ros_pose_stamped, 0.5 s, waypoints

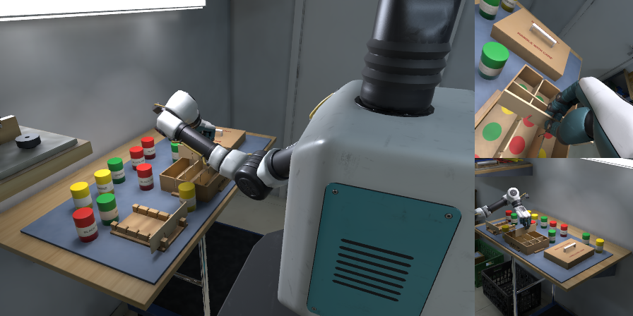R 508 -526 131, 0 -4 -100, 0 -100 4, 0, tips 15 40 124, 23 53 125, 6 54 125, -10 43 56, -22 41 51. Base. Camera 18 315 603, 34 -82 -46, -92 -39 1
pose: {position: {x: 0.5081, y: -0.5264, z: 0.1308}, orientation: {x: 1.000, y: 0.002, z: 0.000, w: 0.021}}
gripper: {position: 0.0000}
thumb: {thumb_x: 0.0148, thumb_y: 0.0404, thumb_z: 0.1240}
index: {index_x: 0.0233, index_y: 0.0534, index_z: 0.1255}
middle: {middle_x: 0.0058, middle_y: 0.0540, middle_z: 0.1245}
ring: {ring_x: -0.0099, ring_y: 0.0430, ring_z: 0.0558}
little: {little_x: -0.0217, little_y: 0.0414, little_z: 0.0512}
base: {forward: 0.0000, left: 0.0000, turn_left: 0.000}

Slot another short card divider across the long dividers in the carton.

pose: {position: {x: 0.5090, y: -0.5299, z: 0.1292}, orientation: {x: 1.000, y: -0.011, z: -0.005, w: 0.023}}
thumb: {thumb_x: 0.0171, thumb_y: 0.0539, thumb_z: 0.1192}
index: {index_x: 0.0218, index_y: 0.0460, index_z: 0.1227}
middle: {middle_x: 0.0062, middle_y: 0.0489, middle_z: 0.1225}
ring: {ring_x: -0.0103, ring_y: 0.0424, ring_z: 0.0559}
little: {little_x: -0.0210, little_y: 0.0408, little_z: 0.0517}
base: {forward: 0.0000, left: -0.0002, turn_left: 0.000}
